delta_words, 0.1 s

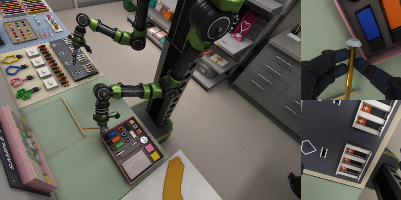R -342 772 869, 0 100 0, 45 0 89, 126, tips 0 -75 146, 12 74 147, -12 74 147. L -123 817 382, -3 100 1, 11 1 -99, 6, tips 0 13 145, 12 -10 147, -12 -11 147. Base. Camera 1730, 13 80 58, 99 -16 0

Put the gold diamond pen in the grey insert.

R right 0t500500500i500500500m500500500 L right 13 up 4 near 13 tipnear 2 ccw 23 tipleft 8 close 6t500496499i500504499m500504499 B500500500
